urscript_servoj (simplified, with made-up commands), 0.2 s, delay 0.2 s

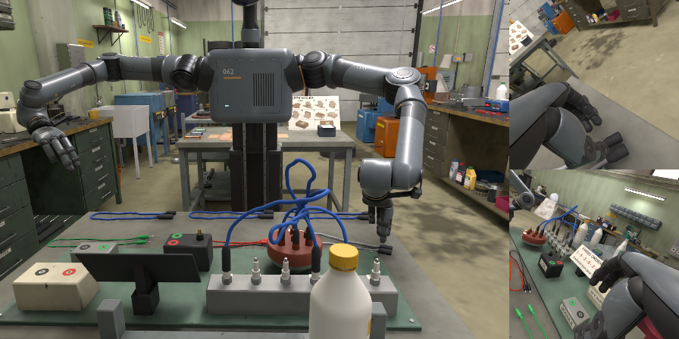R joints -43 92 27 92 157 -59 -71, 423 -469 229, 11 41 -91, 74 58 35, 60, tips 17 9 123, 27 85 124, 6 85 124, -13 40 67. L joints 55 68 -84 76 -92 94 4, 429 384 47, 4 6 -100, 95 -31 2, 24, tips 17 -27 124, 25 -67 125, 6 -67 124, -13 -40 67. Torso joints 724. Base. Camera 1281 106 473, -96 -8 -28, -8 100 -1
right: servoj([-0.7529, 1.6061, 0.4797, 1.6101, 2.7475, -1.0234, -1.2439])
right: rq_move(96)
right: set_thumb([0.017, 0.009, 0.123])
right: set_index([0.027, 0.085, 0.124])
right: set_middle([0.006, 0.085, 0.124])
right: set_ring([-0.013, 0.040, 0.067])
left: servoj([0.9585, 1.1839, -1.4604, 1.3339, -1.6042, 1.6382, 0.0611])
left: rq_move(192)
left: set_thumb([0.017, -0.027, 0.124])
left: set_index([0.025, -0.067, 0.125])
left: set_middle([0.006, -0.067, 0.124])
left: set_ring([-0.013, -0.040, 0.067])
set_torso([0.724])
set_base([0.000, 0.000, 0.0000])

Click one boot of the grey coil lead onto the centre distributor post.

right: servoj([-0.7568, 1.6094, 0.4841, 1.6169, 2.7462, -1.0166, -1.2392])
right: set_index([0.027, 0.086, 0.125])
right: set_middle([0.006, 0.086, 0.124])
left: servoj([0.9407, 1.1065, -1.4900, 1.2436, -1.6317, 1.5913, 0.0526])
left: rq_move(191)
left: set_thumb([0.016, -0.027, 0.124])
left: set_ring([-0.013, -0.041, 0.066])
set_base([0.000, 0.000, -0.0008])
